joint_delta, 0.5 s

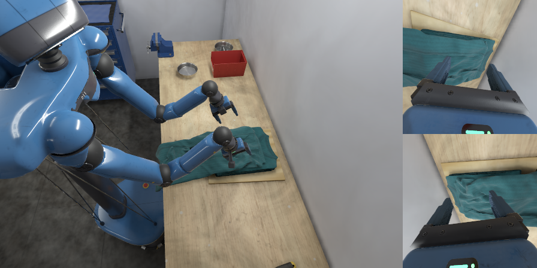R joints -9 31 104 0 -107 -82, 649 -128 1089, 47 7 -88, -88 1 -47, 85. L joints -12 31 104 -3 -107 -77, 644 108 1088, 47 -5 -88, 88 6 47, 85. Torso joints 713. Base. Camera 373 -624 1991, 11 57 -81, 99 -14 3

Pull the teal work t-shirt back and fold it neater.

R501504478501519574493 L500499499500501500500 B500500500
